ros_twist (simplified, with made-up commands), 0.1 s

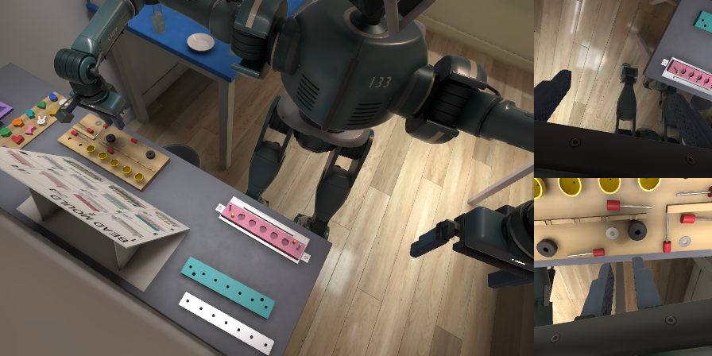R 253 -520 91, -13 0 -99, 2 -100 0, 22. L 416 242 359, 0 1 -100, 0 -100 -1, 110. Base. Camera 635 -37 773, -50 -6 -86, -34 93 13

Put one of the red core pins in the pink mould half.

right_twist: {linear: {x: -0.037, y: -0.182, z: -0.035}, angular: {x: 0.01, y: 0.06, z: -0.18}}
right_gripper: {position: 0.022}
left_twist: {linear: {x: 0.000, y: 0.000, z: 0.000}, angular: {x: 0.00, y: 0.00, z: 0.00}}
left_gripper: {position: 0.110}
cmd_vel: {linear: {x: 0.000, y: 0.000}, angular: {z: 0.00}}
